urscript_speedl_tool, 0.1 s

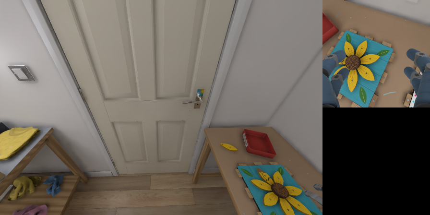R 537 468 98, 54 77 35, 48 7 -87, 106, tips 18 -61 147, 18 61 147, -18 61 147, -18 -61 147. Head 54 37. Camera 634, 0 60 80, 100 0 0

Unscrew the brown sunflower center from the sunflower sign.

speedl(in_tool([0.063, -0.246, 0.066, 0.51, 0.35, -0.60]), a=5)
rq_move(59)
set_thumb([0.000, 0.012, 0.001])
set_index([0.000, 0.040, 0.000])
set_middle([0.000, 0.040, 0.000])
set_ring([0.000, -0.040, 0.000])
set_head([0.00, 0.00])
